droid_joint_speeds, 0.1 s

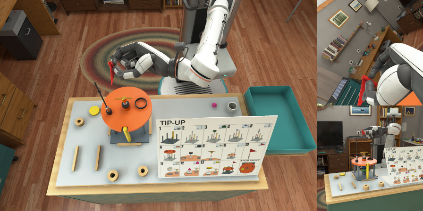R joints 30 19 69 -114 107 143, 472 -557 390, 16 -98 -15, -99 -15 -8, 0, tips 24 53 154, 26 80 156, 9 64 89, -14 61 79, -31 59 72. Torso joints 315. Camera 920 -484 892, -48 9 -87, 20 98 -1

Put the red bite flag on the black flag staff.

[0.19, 0.36, -0.41, -0.18, -0.45, 0.19, 1.00, 0.000, 0.000, 0.000, 0.000, 0.000, 0.000, 0.000, 0.000, 0.000, 0.000, 0.000, 0.000, 0.000, 0.000, 0.000, -0.001]
